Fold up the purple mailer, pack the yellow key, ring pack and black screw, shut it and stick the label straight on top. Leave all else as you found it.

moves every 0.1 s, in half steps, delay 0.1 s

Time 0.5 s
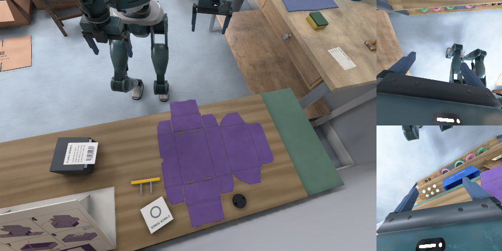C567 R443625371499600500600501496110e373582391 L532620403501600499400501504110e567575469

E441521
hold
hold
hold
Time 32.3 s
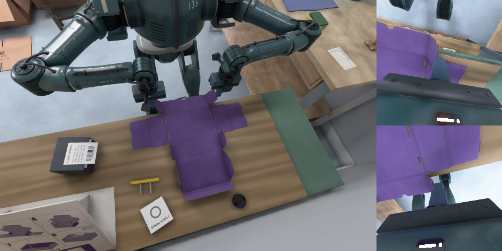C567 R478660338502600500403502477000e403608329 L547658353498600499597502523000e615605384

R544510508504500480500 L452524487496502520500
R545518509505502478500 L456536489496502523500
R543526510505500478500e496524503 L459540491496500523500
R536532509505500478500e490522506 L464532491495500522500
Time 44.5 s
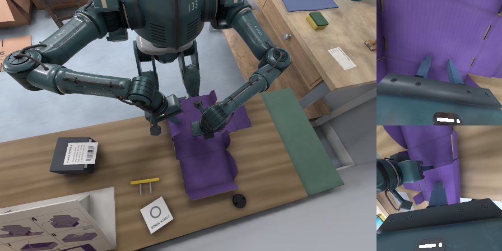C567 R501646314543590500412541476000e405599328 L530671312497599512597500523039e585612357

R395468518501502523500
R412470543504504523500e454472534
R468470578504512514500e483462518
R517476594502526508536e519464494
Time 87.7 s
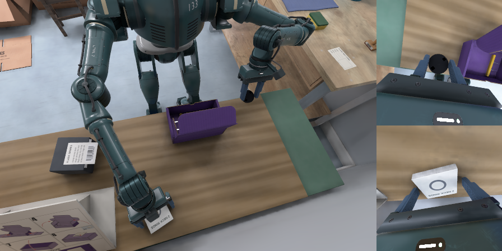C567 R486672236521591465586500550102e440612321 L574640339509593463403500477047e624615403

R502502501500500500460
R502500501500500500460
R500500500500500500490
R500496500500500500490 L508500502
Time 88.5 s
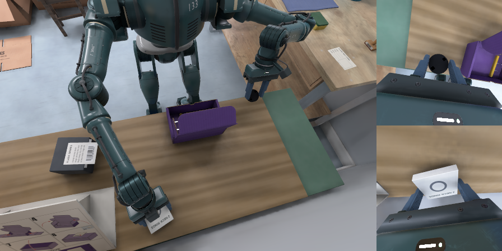C567 R487665236520591465586500550082e439611320 L579639341509593463403500477047e625614408

R491422559503504499500
R487456582503506499500
R482474600502508501500
R477478617504508502500e408470531
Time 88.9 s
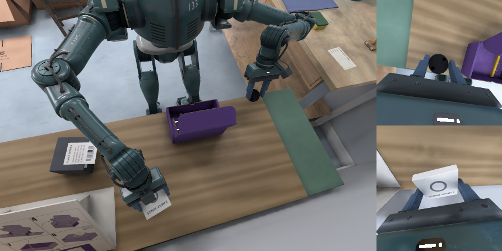C567 R485651248520591464588500548082e423599322 L580640341509593463403500477047e625614410

R474484627504508500500e412474536
R471490632504510500500e420482538
R472492635504510500500e431486538
R475492632504510502500e445490534
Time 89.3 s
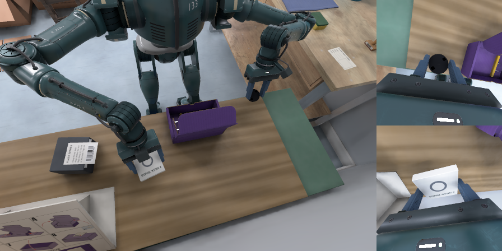C567 R479647278517592463591500541082e404594330 L579639341509593463403500477047e625614410

R483492635504510502500e460490528
R494492636504510502500e476488519
R514494633504510502500e502482501
R539494624504510500500e541474479
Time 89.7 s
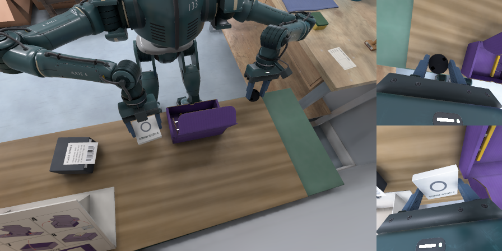C567 R476644307513592463594500534082e395592336 L579639341509593463403500477047e625614410

R567494610504510502500e585464458
R595496584504510502500e629466448
R616500559502510501500e654472452
R627502535502510501500e657482467
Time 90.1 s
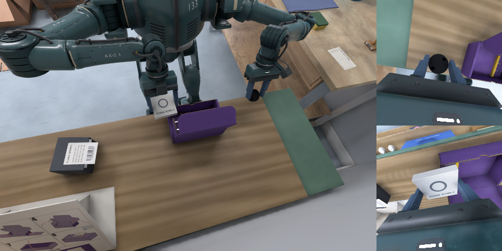C567 R490643327510592463596500528082e412585328 L579639341509593463403500477047e625614409

R633502516501506498500e647492485
R636504502e635500499
R611504497
R557502497
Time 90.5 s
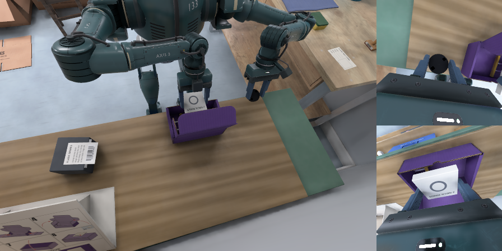C567 R518644331508593463597501522082e445582324 L580639341509593463403500477047e625614409

R514500499
hold
hold
R510534474
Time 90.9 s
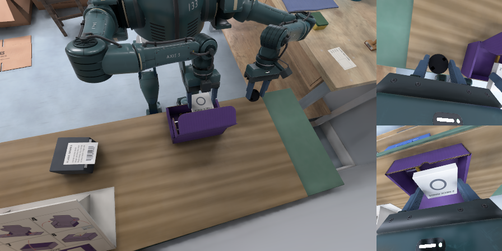C567 R525644331509593463597500523082e451583325 L579639341509593463403500477047e625614410

R517570452500502500500
R512594461
R506596481
R502582492e514542496
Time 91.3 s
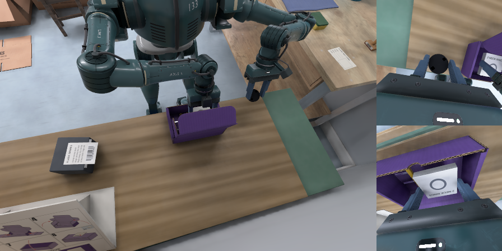C567 R528657324508593464598500522082e453591323 L580640341509593463403500477047e625614410

R502562496500500500515e510526499
R501534498 L500500500
hold
hold
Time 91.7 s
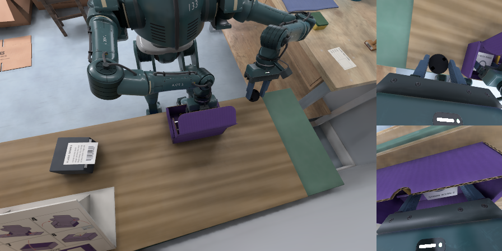C567 R528671323508593463598500522097e455598322 L580639341509593463403500477047e625614410

R500496500
R500484500
R499470502
R498458504
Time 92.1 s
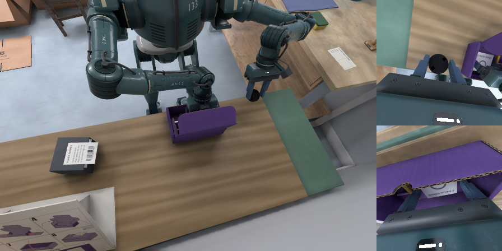C567 R528668323508593463598500522097e455597323 L580639341509593463403500477047e625614409

R498446508
R496428520
R489416533500498500493
R466426550504498497500e468454505
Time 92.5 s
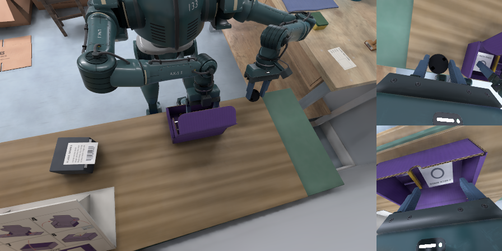C567 R527655326509593463597500522097e453591323 L580639341509593463403500477047e625614409

R442448560510498494500e443468501 L491500500
R417478548517498489500e401500494 L447502496
R397504530525498484500e361526497 L402504492
R386516513526496482500e331540512 L380502487e452496380
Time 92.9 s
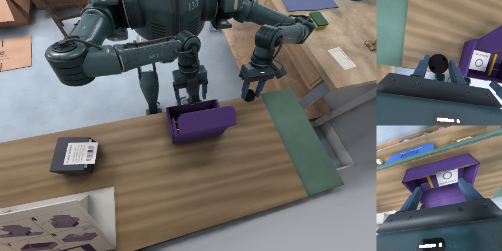C567 R513645337515595472597491524090e440585323 L572640340509593463403500477047e624615405

R385514501526496482500 L378504486e445464383
R390506485526496482500 L382504483e436442392
R397496467526496482500 L383506477
R412482445526496482500 L386508467
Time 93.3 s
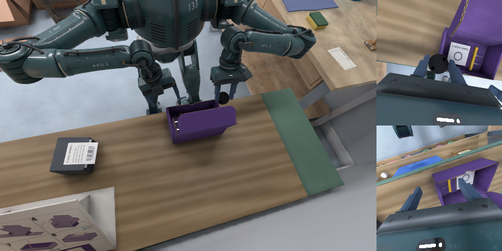C567 R488647336529595491593473524090e402595330 L545641336509592463403501477047e612609379

R426468427526496482500 L396510461
R436464417519496486500 L438506475
R444468419511496492500e483506518 L482502492e489468492
R468480450505498498500e494496506
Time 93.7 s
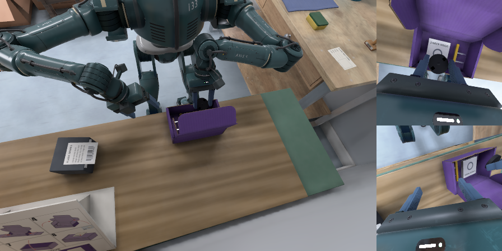C567 R472641320541591508589458520090e382601345 L527642330509593464403500477047e595608362

hold
L500500500
R500502500
hold
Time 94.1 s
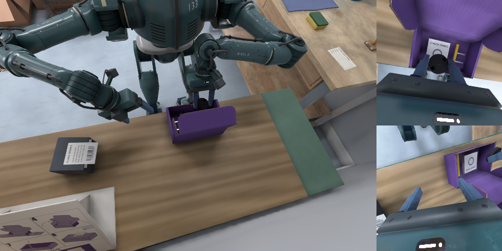C567 R469639316541591510588458520090e382600346 L528642330508593463403500477047e595604363

hold
L500534484
L498570470
L499586472
L501582485500502500500
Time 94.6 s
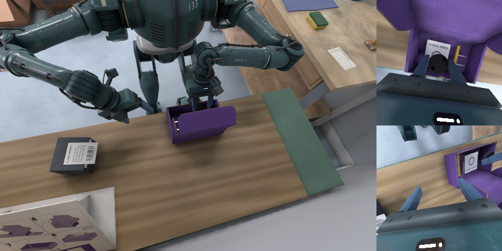C567 R469639316541591509589458520090e382600346 L528650326509593464403500477047e595608363

L501566494
L500550496500500500515e503520504
L499526497
hold
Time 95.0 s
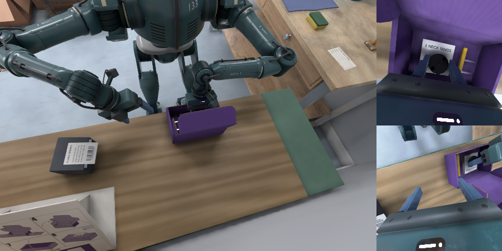C567 R469639316541591509589458520090e382600346 L528663324508593463402500478048e595616363

hold
hold
L500500500
L500496500
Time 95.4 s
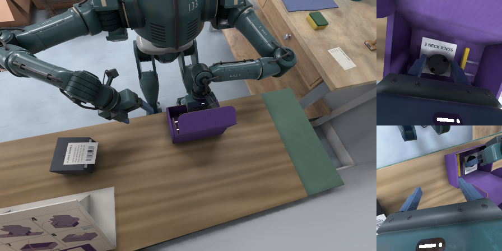C567 R469639316541591510589458520090e382600346 L528666324509593464403500478062e595616363

L500484500
L500472500
L500472504
L500474509
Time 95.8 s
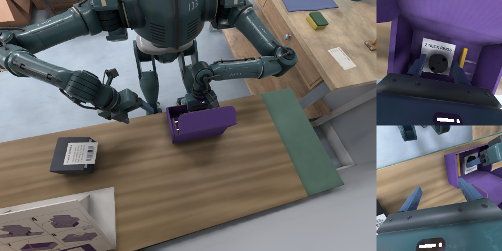C567 R469639316541591509589458520090e382600346 L528663324509593464403500478062e595615363

L496448520
L494424528
L496446520
L499482506
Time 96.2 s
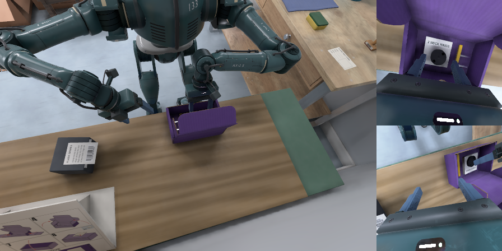C567 R469639316541591509589458520090e382600346 L527654327508593464403500478062e595610362

hold
hold
R548536521 L497464505507526492537
R587572541 L495426509514552483500e495438497
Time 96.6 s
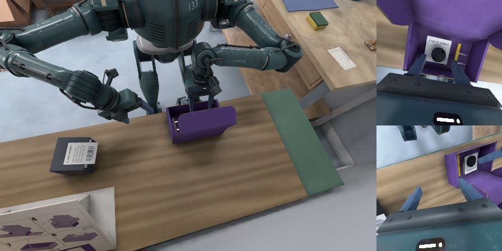C567 R469639316541591509589458520090e382600346 L527649329508593464403500478062e595608362

R573588538 L495412509518562480500e495414502
R539586521 L493410508517564482500e490414506
R514568508 L493410505516564484500e488420509
R505544503 L493412501516564484500e486420513
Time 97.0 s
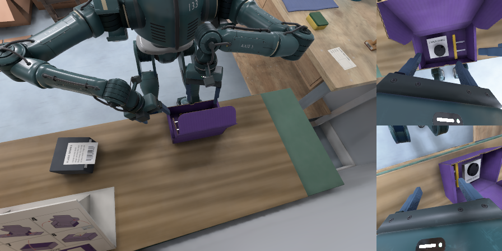C567 R483656322540591509589458520090e389605338 L525631331506596471403513522089e593592363

R500522500 L494414490517564486500e480430512
R497520501501502503500 L497422473516564488500e475442509
L501442448515564490500e470460500
L504466429514564492500e465474492
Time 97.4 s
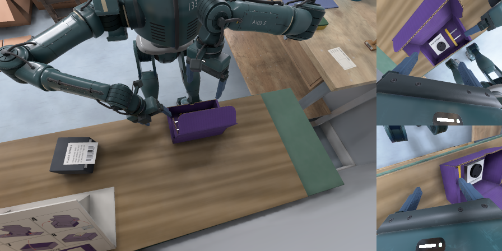C567 R484660323544590509587455520091e389607339 L524612329504598481427516567099e589577365

L510496419515566493500e465490485
L512524420513562493500
L511562438508544498500
L508596461503524499500
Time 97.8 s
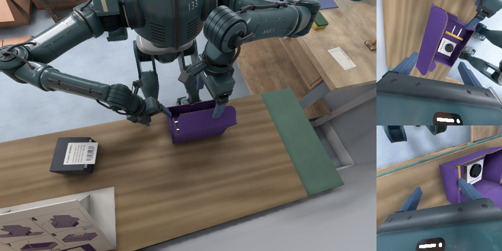C567 R484660323544589509587455520091e388607339 L525609313502599490468510594099e581575362

L505602482500510500500
L500588500e516538495
L491546536e521512507
L486506572
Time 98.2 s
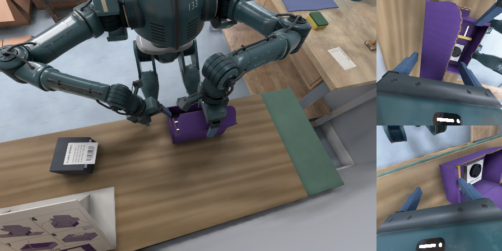C567 R484660323544589509587455520091e388607339 L526629308502600492478508597099e583586358

L481496588
L482506586503500499500
L484516580512500502500
L487522570519500503500e508508502
